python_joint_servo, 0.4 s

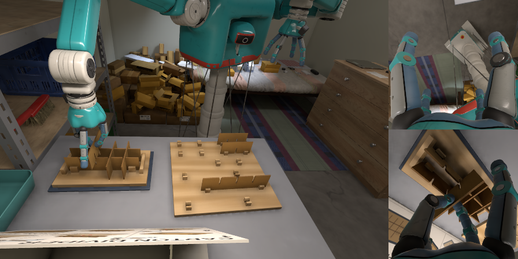R joints 7 112 -60 80 132 -48 -92, 205 -736 108, -1 1 -100, 59 81 0, 0, tips 0 -6 122, 76 0 122, 0 5 123, -82 0 119. L joints 98 14 -64 90 -84 99 6, 348 -67 299, 0 0 -100, 0 -100 0, 126, tips 0 73 123, 73 0 123, 0 -73 123, -73 0 123. Torso joints 488. Base. Camera 683 -837 486, -57 58 -58, 66 74 9
right.servo_j([0.120, 1.956, -1.043, 1.405, 2.300, -0.842, -1.605])
right.gripper.move(0.000)
right.move_thumb(0.000, -0.006, 0.122)
right.move_index(0.076, 0.000, 0.122)
right.move_middle(0.000, 0.005, 0.123)
right.move_ring(-0.082, 0.000, 0.119)
left.servo_j([1.715, 0.251, -1.111, 1.570, -1.458, 1.721, 0.105])
left.gripper.move(0.126)
left.move_thumb(0.000, 0.073, 0.123)
left.move_index(0.073, 0.000, 0.123)
left.move_middle(0.000, -0.073, 0.123)
left.move_ring(-0.073, 0.000, 0.123)
torso.move(0.488)
base.move(0.000, 0.000, 0.000)

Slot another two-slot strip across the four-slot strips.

right.servo_j([0.117, 1.897, -1.043, 1.375, 2.263, -0.823, -1.589])
right.move_thumb(0.000, 0.004, 0.117)
right.move_middle(0.000, -0.010, 0.112)
right.move_ring(-0.084, 0.000, 0.118)
